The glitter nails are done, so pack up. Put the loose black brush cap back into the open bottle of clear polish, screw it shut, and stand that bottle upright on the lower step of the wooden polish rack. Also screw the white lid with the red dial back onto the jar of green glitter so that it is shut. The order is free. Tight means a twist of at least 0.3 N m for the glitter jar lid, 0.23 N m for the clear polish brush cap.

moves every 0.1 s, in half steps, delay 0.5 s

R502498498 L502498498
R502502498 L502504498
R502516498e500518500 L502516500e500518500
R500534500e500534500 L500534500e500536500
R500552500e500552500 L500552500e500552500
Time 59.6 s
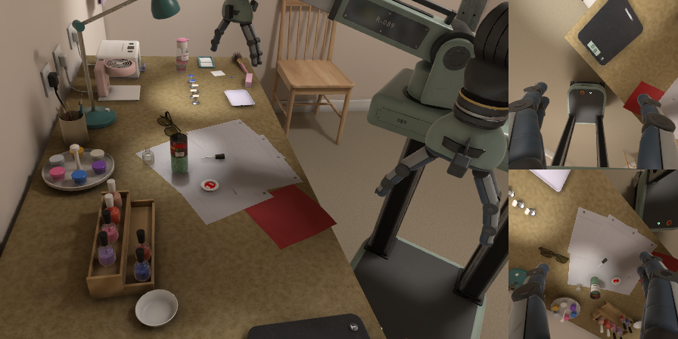C536 R495595520500600500583500444126t500425646i512574647m488574647e518540513 L573588356500600500417500556126t500575645i512426647m488426647e593534370

R500558500e500558500 L500560498e500560500
R502556498e500558500 L502560498e502560500
R502550498e500554500 L502554498e500554500
R502544498e500548500 L502546498e500548500
R500546498e500550500 L500548498e500550500
R500546498e500550500 L500546500e500548500
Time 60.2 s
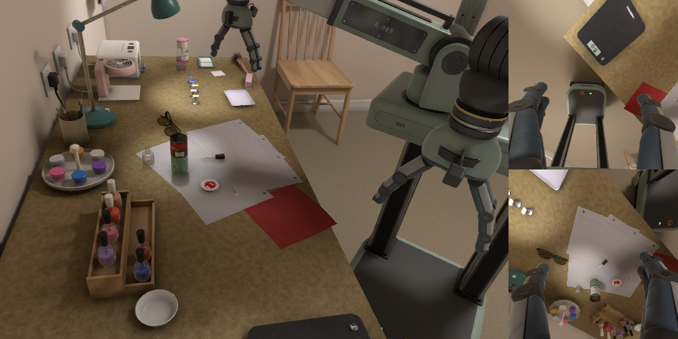C536 R495599520500600500583500444126t500425646i512574647m488574647e518545514 L573592357500600500417500556126t500575645i512426647m488426647e593538370

R500534498e500540500 L500536500e498538500
R502518500
R502504500
L502500498
hold
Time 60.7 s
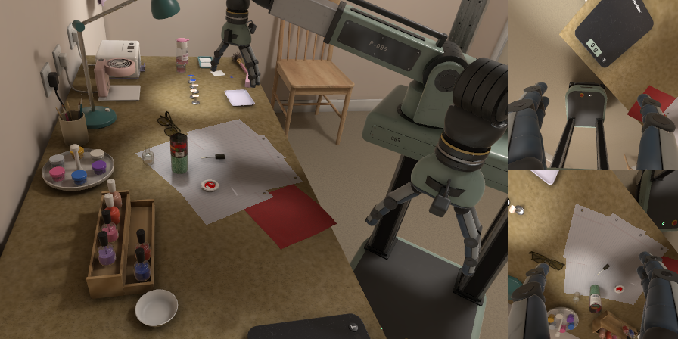C536 R495611520500600500583500444126t500425646i512574647m488574647e518556513 L573604356500600500417500556126t500575645i512426647m488426647e593550370

hold
hold
R496502494494512502500t500509500i500491500m500491500
R492508490488526504500t500512500i500488500m500488500
R487514485478546503500t500511500i500489500m500489500
R481518479470560503500t500508499i500490499m500490499
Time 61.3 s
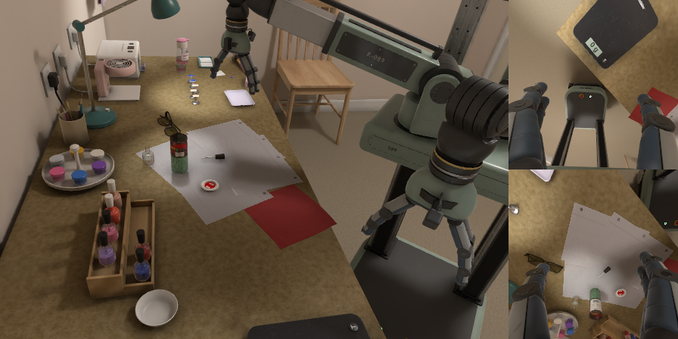C536 R495616520500600500583500444126t500425646i512574647m488574647e518561514 L573609357500600500417500556126t500575645i512426647m488426647e593554370

R475522475462572498500t500507500i500489500m500489500
R473526473456580496500t500506500i500489500m500489500
R471528473452586490500t500506500i500488500m500488500
R471528471451588484500t500507500i500496500m500496500
R471528471449586478500t500508500i500496500m500496500
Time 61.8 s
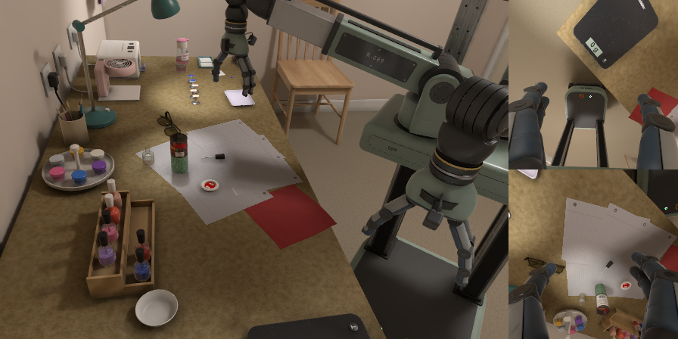C536 R493618518498600492573496432107t500437646i512561647m488561647e518562515 L573609356500600500417500556126t500575645i512426647m488426647e593554370

R471528471447584474500t500508500i500497500m500497500
R471530471443582468500t500499500
R471530471441582464500t500510500i500487499m500487499
R471530471442580458500t500503500i500499500m500499500
R471530471440576454500i500501500m500501500
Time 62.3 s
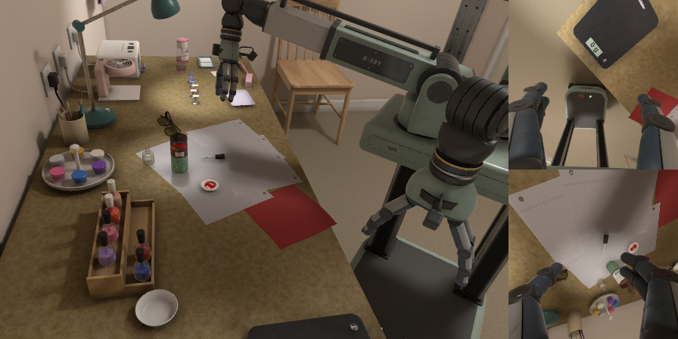C536 R487623512491593465523467408084t500447646i512548647m488548647e516569524 L573609356500600500417500556126t500575645i512426647m488426647e593554370

R471530471438572447500
R471530471436568445500
R471530469434564439500
R473532469433562437500
R471532467433556433500
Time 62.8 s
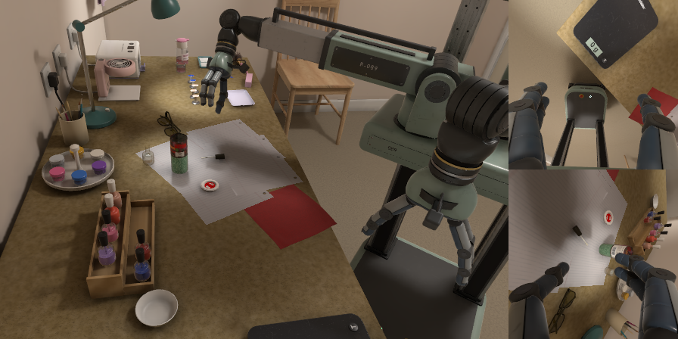C536 R481629505484576437461437433068t500456646i512540647m488540647e514582533 L573609357500600500417500556126t500575645i512426647m488426647e593554370

R471534467433550433500
R471534465437542435500
R473534465442536440500
R476536461452528450500
R478538457464520462500
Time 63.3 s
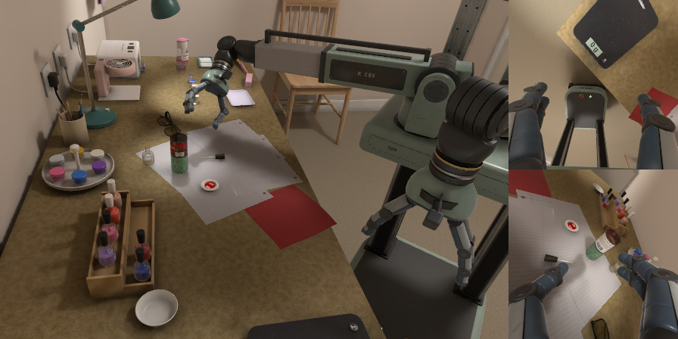C536 R474636499475551417416446492072t500454646i512544647m488544647e512600538 L573609357500600500417500556126t500575645i512426647m488426647e593554370

R482538459479512477500
R487534463
R493520476
hold
hold
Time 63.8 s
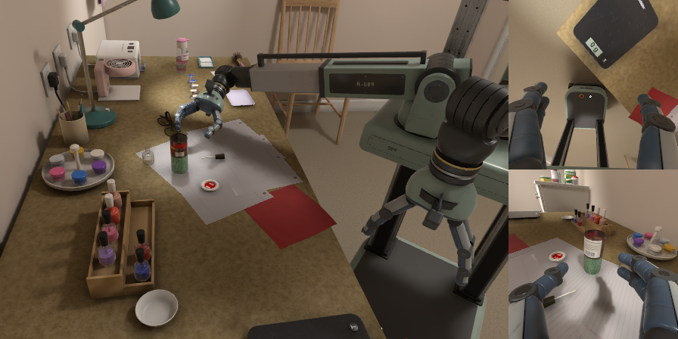C536 R469642492469528409405487529072t500454646i512544647m488544647e510619537 L573609357500600500417500556126t500575645i512426647m488426647e593554370

hold
R500498500
hold
hold
hold
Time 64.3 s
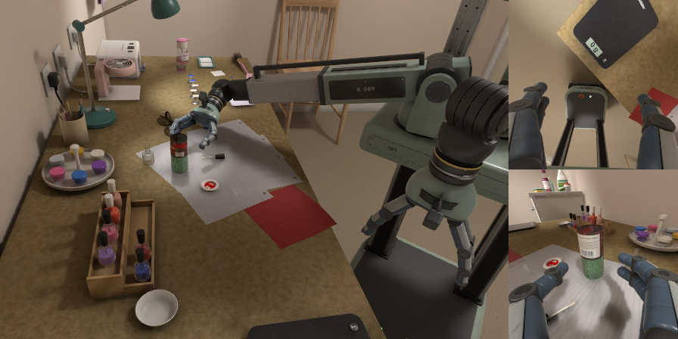C536 R466648486467523409406500534072t500454646i512544647m488544647e509627532 L573609356500600500417500556126t500575645i512426647m488426647e593554370

hold
R502496498
R502494498
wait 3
R497508484
R493518468498500500500
R488526453
R486526447
R484520449
R488512457
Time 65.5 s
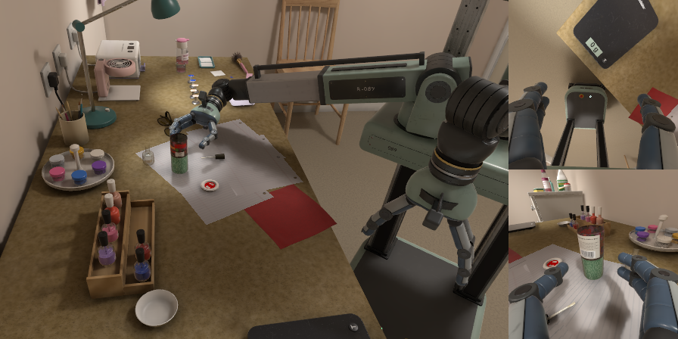C536 R466648486467523409406500534072t500454646i512544647m488544647e509626532 L573609356500600500417500556126t500575645i512426647m488426647e593554370

R491506472
R497500486
hold
hold
hold
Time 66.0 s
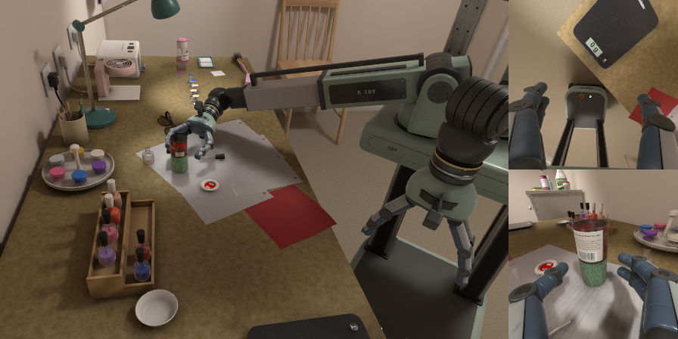C536 R464652478467522408406500534072t500454646i512544647m488544647e507631526 L573609356500600500417500556126t500575645i512426647m488426647e593554370

Rt500504500i500495500m500495500
hold
Rt500504500i500495500m500495500
Rt500504500i500495500m500495500
Rt500505500i500495500m500495500
Ri500495500m500495500
Rt500505500i500495500m500495500
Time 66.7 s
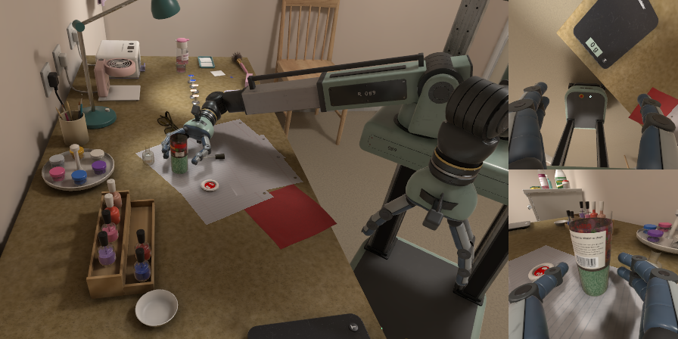C536 R463653474467522408406500534071t500455646i512543647m488543647e506631523 L573609356500600500417500556126t500575645i512426647m488426647e593554370

Rt500505500i500495500m500495500
Rt500506500i500495500m500495500
Rt500506500i500495500m500495500
Rt500506500i500495500m500495500
Rt500506500i500495500m500495500
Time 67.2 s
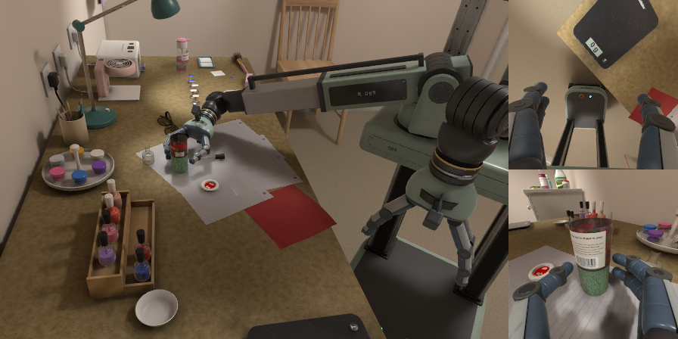C536 R463653474467522408406500534056t500462646i512535647m488535647e506631523 L573609356500600500417500556126t500575645i512426647m488426647e593554370

Rt500506498i500496499m500496499
Rt500519494i500486496m500486496
Rt500530487i500477492m500477492
Rt500533485i500474491m500474491
Rt500533486i500473491m500473491
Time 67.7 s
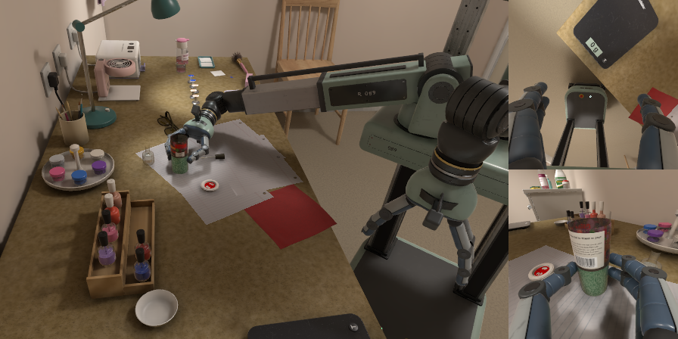C536 R463653474467522408406500534043t500469646i512529647m488530647e506631523 L573609356500600500417500556126t500575645i512426647m488426647e593554370

hold
hold
R502480496 L485506515494510506500t500488500i500512500m500512500
R504462490500498500500 L469514533486520511500
R515454465500490502500 L446526560473534523500t500489500i500511500m500511500
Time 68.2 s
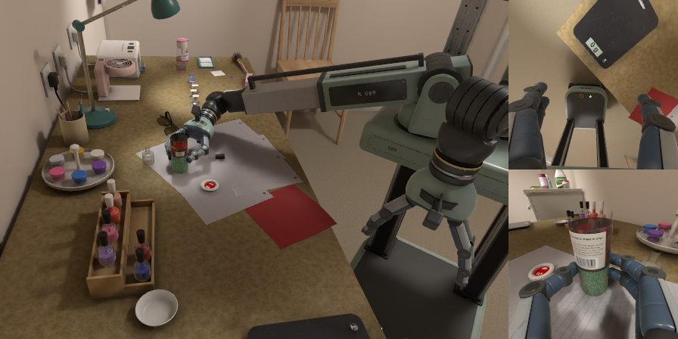C536 R463653474467522408406500534039t500472645i512528646m488528646e506631523 L573609356500600500417500556126t500575645i512426647m488426647e593554370

R531460435500484500500 L429534577467544531500t500493499i500510499m500510499
R542472410500478500500 L410544594462554540500t500494500i500511500m500511500
R546482398500474500500 L400550604462560548500t500494500i500511500m500511500
R548490392500472500500 L393552610464566557500t500494500i500512500m500512500
R549494390500472500500 L393554612467566561500t500493500i500505500m500505500
R548498392500474500500 L393554610473566563500t500492500i500505500m500505500
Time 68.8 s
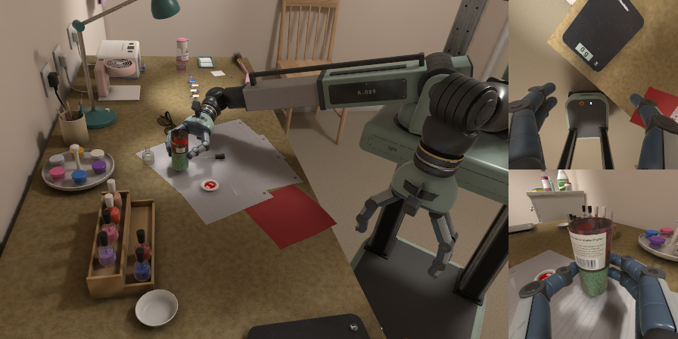C536 R464648471469522408405500532039t500472645i512528646m488528646e506628521 L566612362492599491424500565107t500563646i512439647m488439647e592556377

R548502394500474500500 L396554606479566565500t500492500i500503500m500503500
R544506404500476500500 L410546590486556557500t500499500i500504500m500504500
R539512416500478500500 L427538573492546550500t500489500i500513499m500513499
R529520437500484502500 L440530558496538542500t500497500i500501500m500501500
R520528457 L444528552498534538500t500495500i500502500m500502500
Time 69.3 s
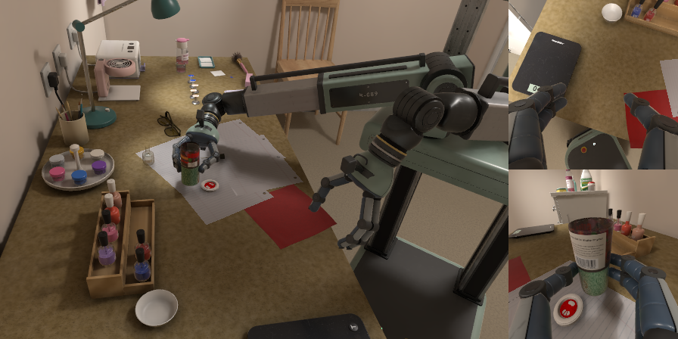C536 R474646450486522404401500514039t500472645i512528646m488528646e506625506 L544622383452585479459500591083t500553646i512453647m488453647e597572402

R511530476500494500500 L446528550501532534500t500502499i500494500m500494500
R506528490 L446528548503532532500i500496500m500496500
L446528546503532532500
L446528546505532532500
L438534552507534534500
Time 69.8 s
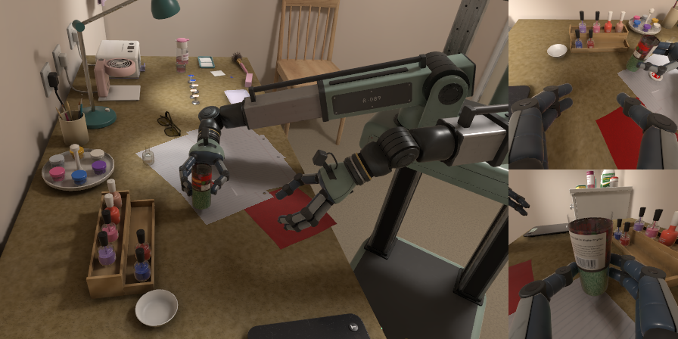C536 R482648433501522403400500499039t500472645i512528646m488528646e506626491 L526631401420560496495500600066t500544646i512461646m488461646e599591410

L430540557509536536500
L428542553509530532500
L434542543507522526500
L447536530505514516500
L461532518
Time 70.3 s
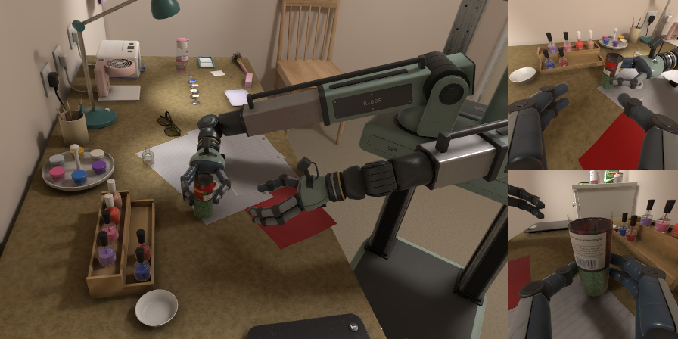C536 R483653431503522403400500497039t500472645i512528646m488528646e505631489 L514636412410541516518500598072t500545645i512456647m488456647e594605409

L478520509
hold
hold
L500498500
hold
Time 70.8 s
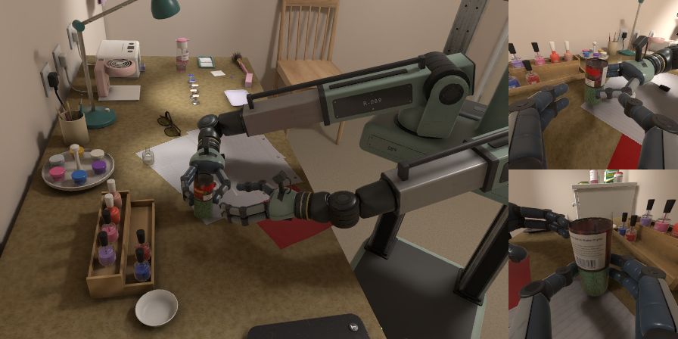C536 R483653431503522403400500497039t500472645i512528646m488528646e505631489 L502644421409524533534500594072t500545645i512456647m488456647e581623407

hold
hold
hold
L502494498
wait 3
L502498498
hold
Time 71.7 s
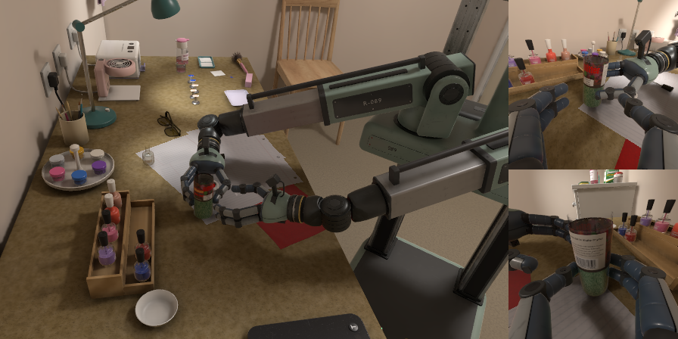C536 R483653431503522403400500497039t500472645i512528646m488528646e505631489 L498647423409522535536500593072t500545645i512456647m488456647e577626407

hold
R500500498t500517495i500486496m500486496
Rt500501500i500499500m500499500
Rt500498500i500502500m500502500
R502500500t500496500i500504500m500504500
Rt500490500i500510500m500510500
R502498502t500483500i500516500m500516500
R501490514t500488500i500512500m500512500
R501480532m500506500
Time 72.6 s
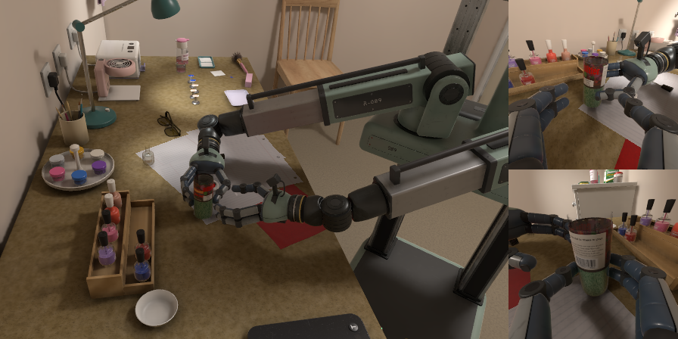C536 R483653431503522403400500497040t500471645i512528647m488529646e505631489 L499647423409522535536500593072t500545645i512456647m488456647e578625407

R500468554
R499458570 L500498500
R499446570 L490506504
R501438562 L476514511
R500436544 L463522517
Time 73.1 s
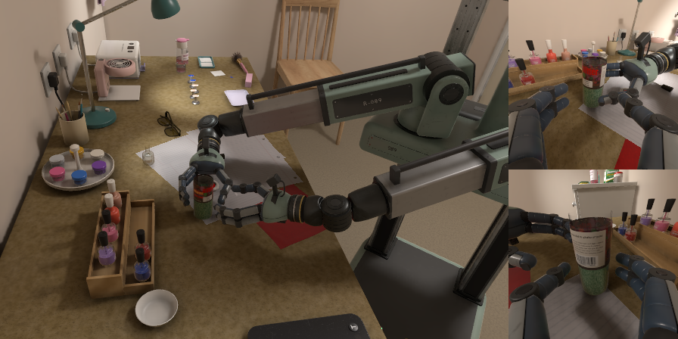C536 R483653431503522403400500497069t500456645i512542647m488543647e505631490 L499647423409522535536500593072t500545645i512456647m488456647e578625407

R501440528 L457526518
R501456514 L455524520
R502476506 L455522518
L457516516
L465510515
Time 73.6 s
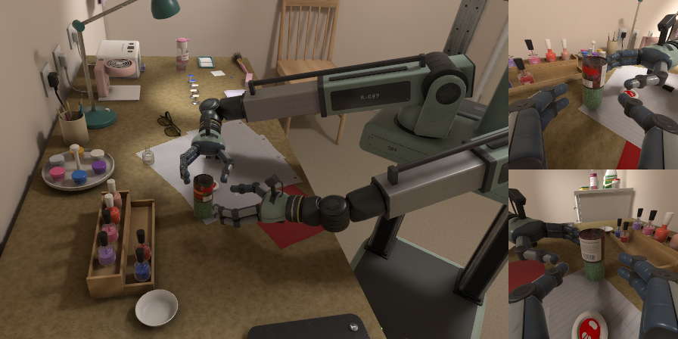C536 R482645444502522403400500498072t500455645i512544647m488544647e505624500 L497648423409522535535500593072t500545645i512456647m488456647e576626408

L478504509
hold
hold
hold
hold
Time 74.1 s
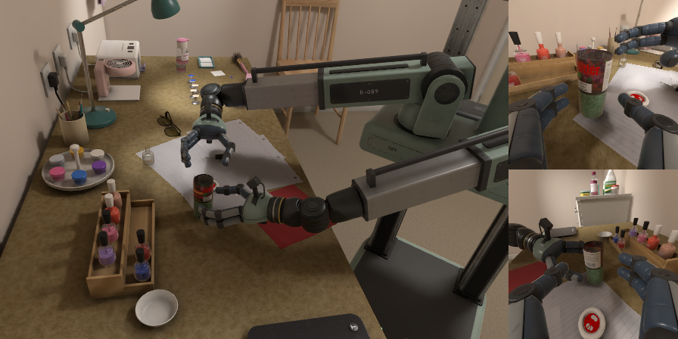C536 R483637448503523403400500497072t500455645i512544647m488544647e505617503 L489652427409522535536500593072t500545645i512456647m488456647e567631411

Rt500498500i500501500m500502500
Rt500491503i500509502m500509502
Rt500480503i500519502m500520502
Rt500478501i500522501m500522501
Rt500481498i500521498m500521498
Rt500488498
Rt500493498
hold
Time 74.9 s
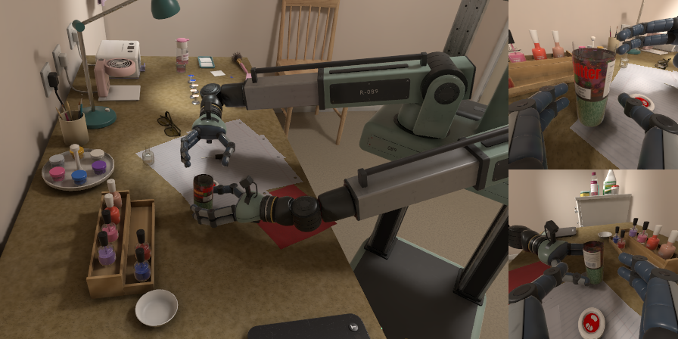C536 R482637448503522403400500497077t500452646i512546647m488546647e505617503 L485653428409522535536500593072t500545645i512456647m488456647e564632412

hold
R502496500505496514500t500511500i500488500m500489500 Lt500494500i500505500m500505500
R502496500513490531500t500512500
R502496502524480553500t500511499i500489499m500489499 Li500505500m500505500
R504496502531470567500t500508499i500490499m500490499 Lt500495500i500505500m500505500
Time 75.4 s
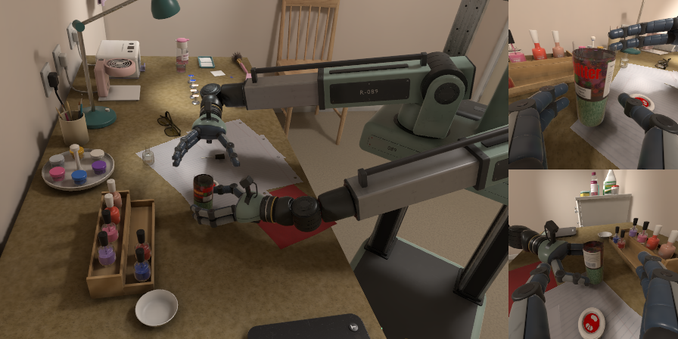C536 R482637448503522403400500497126t500426646i512573647m488573647e505617503 L485653428409522535536500593072t500545645i512456647m488456647e564632412

R504496504539460582500t500506500i500489500m500489500 Lt500495500i500505500m500505500
R504494506542450590500t500506500i500488500m500488500 Lt500495500i500505500m500505500
R504494506542442592500t500506500i500488499m500488500 Lt500495500i500505500m500505500
R504494506542434592500t500507499i500488494m500488495 Lt500496500i500505500m500505500
R504496504542428588500t500508500i500488489m500488490 Lt500496500i500505500m500505500
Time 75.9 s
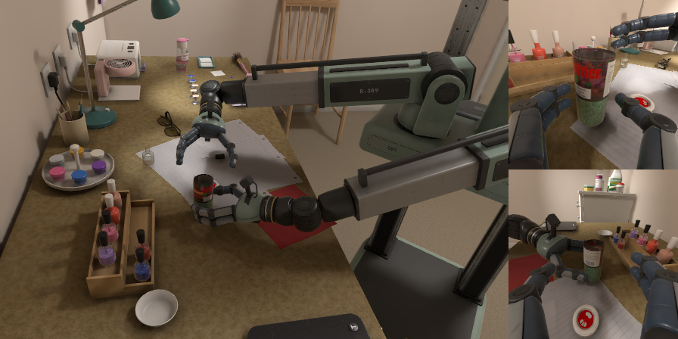C536 R483637448504528404401487492108t500437646i512561647m488562647e505614503 L485653428409522535536500593063t500540645i512460647m488460647e564632412

R504496506543422584500t500508500i500494493m500494493 Lt500496500i500505500m500505500
R504496504543418578500t500509496i500496494m500496493 Lt500496500i500505500m500505500
R504496504543414574500t500509492 Lt500496500i500505500m500505500
R504496504541408568500t500509489i500499498m500498497 Lt500494499i500505499m500505499
R504496504542404562500t500509498i500496498m500495498 Lt500481494i500514496m500514496
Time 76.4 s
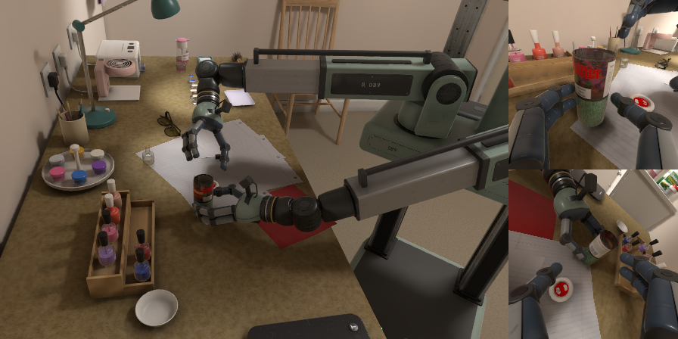C536 R483638450508557419435441452081t500446646i512544645m488545646e503600497 L485653428409522535536500593049t500533645i512467647m488467647e564632412

R504498504542400556500t500499502i500501500m500500499 Lt500470488i500523492m500522492
R504498502542398550500t500501498i500501500m500501500 Lt500468486i500525491m500525491
R504500502542398542500t500503499i500498500m500498500 Lt500467486i500526491m500525491
R504500502541400534500t500500497i500501500m500501500 Lm500525492
R506504502539406526500t500500497m500501500 Lt500468487
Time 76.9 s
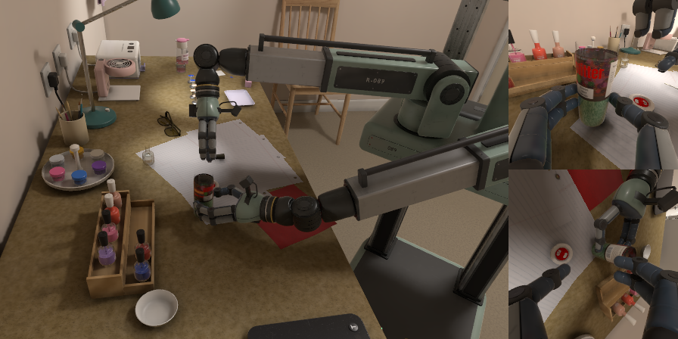C536 R484638452508583445511445417058t500460638i512535636m488536636e504587485 L485653428409522535536500593042t500531645i512471647m488471647e564632412

R506508502535416519500
R504516502529430515500t500500498
R504524502524444509500
R502532500516464507500
R502534498
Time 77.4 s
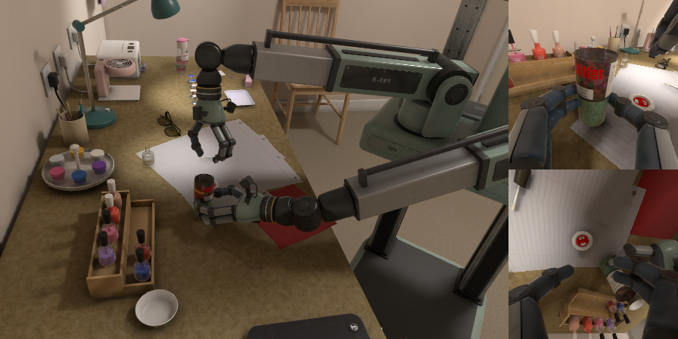C536 R484639453505597477579482441052t500465637i512534635m488534635e506581470 L485653428409522535536500593039t500528644i512472646m488473646e564632412

R502524498
R502512500
hold
R502500500500500500500
hold
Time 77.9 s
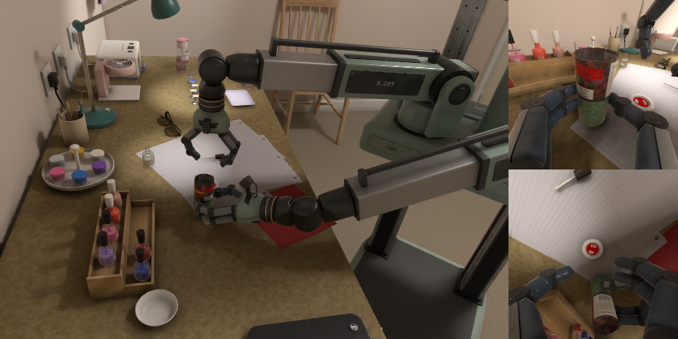C536 R485643455500600498599499483054t500464634i512535635m488535635e509583460 L485653428409522535536500593039t500528645i512472646m488473646e564632412

hold
hold
R500518500
R500538500500500498500
R498558500
R498566500
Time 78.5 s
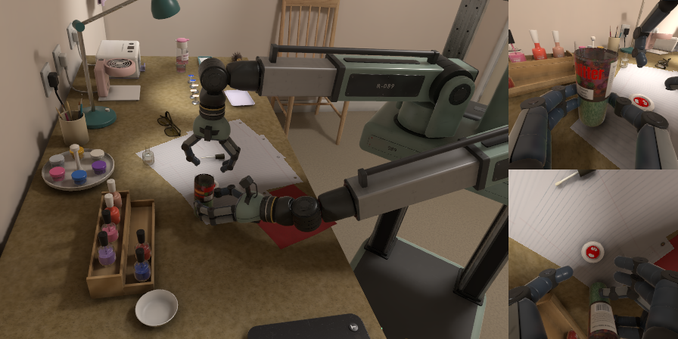C536 R485646455499600500599501486054t500464634i512535635m488535635e510586460 L485653428409522535536500593039t500528645i512472646m488473646e564632412

R500562500
R502550500
R502530500
hold
hold
hold
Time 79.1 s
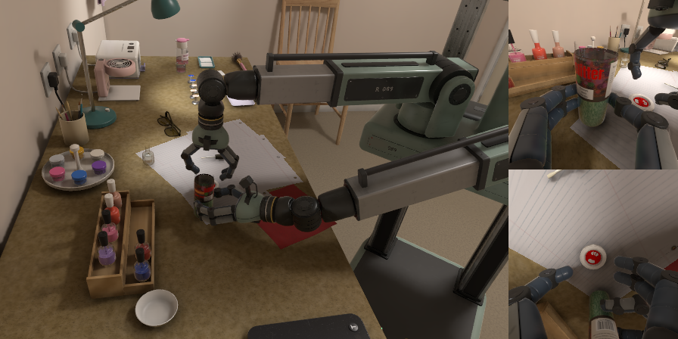C536 R484654455501600500599499486054t500464634i512535635m488535635e509592460 L485653428409522535536500593039t500528645i512472646m488473646e564632412

hold
R502500498
R502504498
R502510498
R500512498
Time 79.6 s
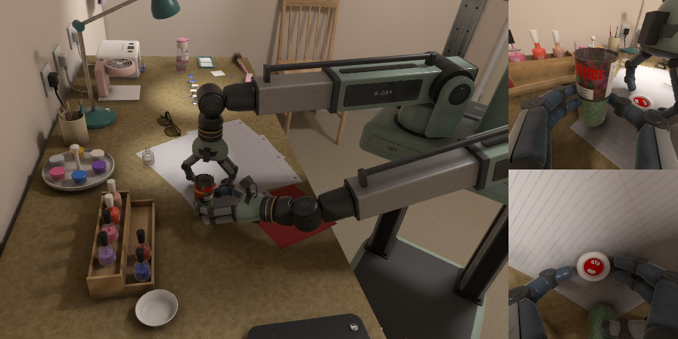C536 R484662455500600500599500486054t500464634i512535635m488535635e509598460 L485653428409522535536500593039t500528645i512472646m488473646e564632412

R500512498
R500512500
R502496500t500499501
Rm500500501
hold
Rt500499501
hold
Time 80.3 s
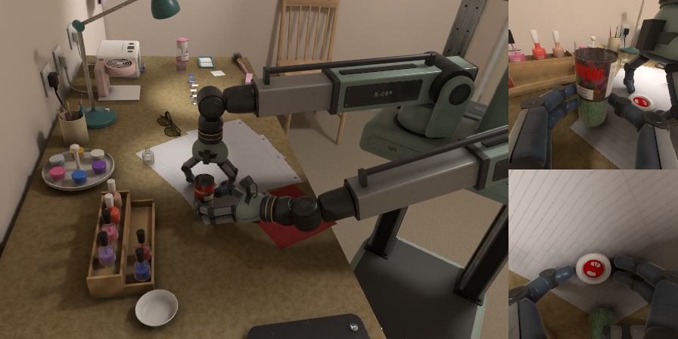C536 R484663455500600500599500486054t500464633i512536635m488535635e509600460 L485653428409522535536500593039t500528645i512472646m488473646e564632412

R500498498t500499501
Rt500505496i500494496m500495495
Rt500505495
Ri500495496
Ri500497498m500496498
